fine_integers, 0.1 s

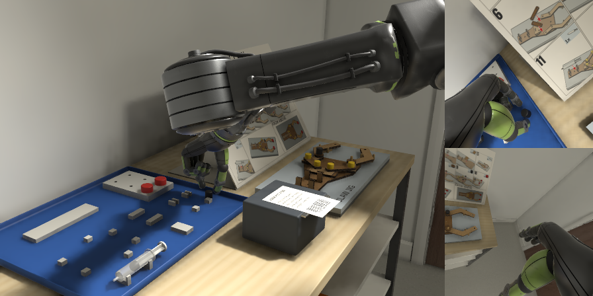R 380 -138 362, 0 0 -100, 100 0 0, 96, tips 15 -12 123, 21 106 124, 4 106 125, -13 107 122, -28 104 102. L 452 423 34, 0 -1 -100, -85 -52 1, 13, tips 15 -27 124, 15 -67 125, 6 -44 74, -10 -40 66, -21 -39 59. Base. Camera -465 675 450, 90 -28 -33, -29 -96 0
38047,-13800,36232,22214,22212,-36,9600,1497,-1204,12306,2111,10565,12424,396,10633,12532,-1254,10668,12163,-2814,10436,10223,45189,42269,3433,27251,-15335,57,1344,1512,-2686,12416,1479,-6673,12548,639,-4388,7374,-1026,-4008,6601,-2147,-3895,5912,0,0,0

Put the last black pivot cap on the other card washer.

38040,-13785,36237,22215,22211,-27,9600,1492,-1200,12307,2112,10562,12425,393,10631,12533,-1256,10666,12164,-2816,10434,10224,45140,42239,2664,27256,-15338,78,1320,1509,-2663,12415,1466,-6720,12544,602,-4414,7394,-1032,-3999,6602,-2111,-3900,5913,-1,5,1
